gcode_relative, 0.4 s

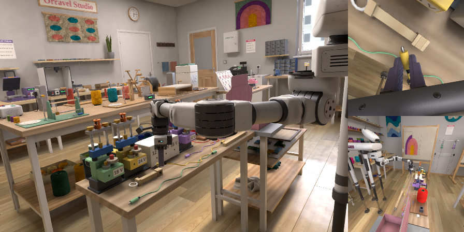R 756 68 71, 5 3 -100, 49 -87 0, 12. Camera 288 826 445, 45 -87 -21, -89 -45 -7

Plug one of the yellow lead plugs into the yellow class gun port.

G91 G1 X20.8 Y28.6 Z5.9 A0.1 B-0.2 C-15.7 S0.0
